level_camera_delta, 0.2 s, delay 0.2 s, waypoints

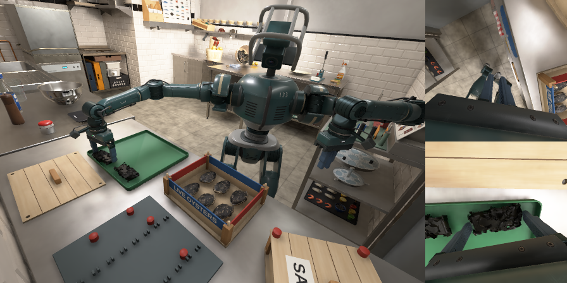R -439 517 697, 0 100 -1, -89 0 46, 110. L 417 377 531, 0 100 0, -96 0 -27, 14. Base. Camera 543, 4 51 86, 100 -8 0

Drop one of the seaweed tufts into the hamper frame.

R500506499500499500500 L500500500500501500500 B500500501
